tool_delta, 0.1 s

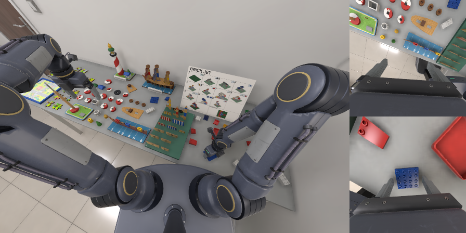R 218 694 209, 0 100 0, 91 0 42, 78. L -427 409 397, 0 100 0, 100 0 -6, 110. Base. Camera 716, 0 83 56, 100 0 0

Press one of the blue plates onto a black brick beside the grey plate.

R500501508500501500460 L500500500 B500500500
